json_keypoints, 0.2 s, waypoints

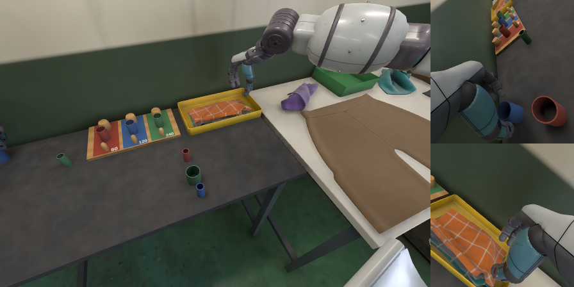R 718 -461 128, 0 0 -100, 100 0 0, 52, tips 21 22 153, 30 94 154, 6 94 154. L 933 390 68, 25 2 -97, -7 100 0, 58, tips 21 -19 153, 30 -97 154, 6 -97 155. Head -32 49. Camera 219 -41 530, 56 -35 -75, -52 -85 0
{"right": {"points": [717.9, -461.4, 247.8, 681.7, -461.5, 127.9, 753.5, -461.2, 127.7], "thumb": [21.4, 21.8, 153.0], "index": [29.9, 94.1, 154.5], "middle": [5.8, 94.0, 154.1]}, "left": {"points": [903.1, 388.3, 183.7, 930.5, 429.1, 67.6, 936.0, 351.5, 67.6], "thumb": [20.9, -18.9, 152.8], "index": [30.3, -96.8, 154.2], "middle": [5.8, -97.3, 154.5]}, "head": [-0.550, 0.849]}

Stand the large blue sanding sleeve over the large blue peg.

{"right": {"points": [717.9, -461.4, 247.7, 681.5, -461.5, 127.8, 753.7, -461.2, 127.6], "thumb": [21.3, 22.1, 153.0], "index": [29.9, 93.7, 154.4], "middle": [5.9, 93.5, 154.1]}, "left": {"points": [903.1, 388.2, 165.7, 930.5, 429.0, 49.6, 936.0, 351.5, 49.6], "thumb": [21.1, -19.2, 152.9], "index": [30.3, -96.9, 154.1], "middle": [5.8, -97.0, 154.5]}}
